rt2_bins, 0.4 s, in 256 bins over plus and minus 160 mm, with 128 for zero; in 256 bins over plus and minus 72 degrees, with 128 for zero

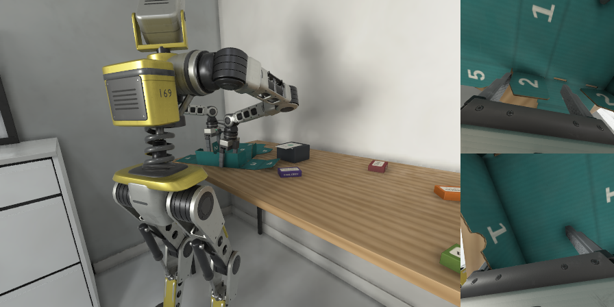R 391 -8 16, 1 17 -99, 100 -8 0, 109. L 522 151 46, -1 0 -100, -100 -1 1, 101. Base. Camera -520 -507 326, 85 46 -25, 46 -89 -6

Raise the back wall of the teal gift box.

0 128 128 128 128 128 128 0 107 128 155 128 137 127 24 128 128 128
